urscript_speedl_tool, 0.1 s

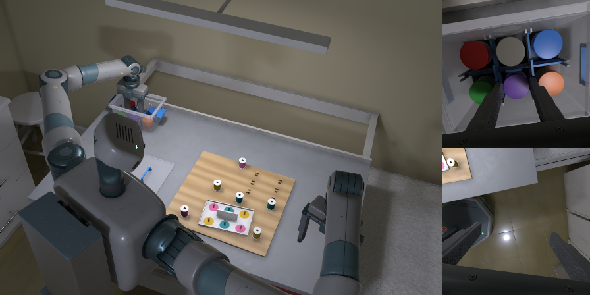R 321 1068 728, 0 100 0, 77 0 -64, 128. L -324 1382 1642, 0 100 0, 94 0 -34, 50. Base. Camera 1431, 3 69 72, 100 -4 0

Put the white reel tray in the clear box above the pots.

speedl(in_tool([0.000, 0.000, 0.000, 0.00, 0.00, 0.00]), a=5) # right
rq_move(0) # right
speedl(in_tool([0.000, 0.000, -0.179, 0.00, 0.00, 0.00]), a=5) # left
rq_move(156) # left
set_base([0.000, 0.000, 0.00])
